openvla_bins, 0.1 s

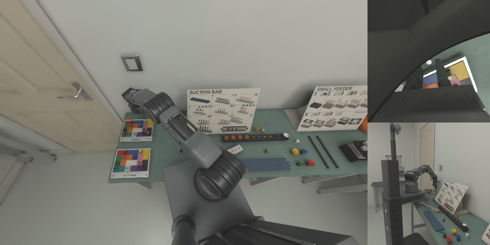R -295 -72 915, 5 42 90, 95 27 -17, 30. Base. Camera 785, 0 -54 -84

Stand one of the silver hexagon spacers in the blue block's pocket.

128 130 130 128 128 127 81 128 128 128
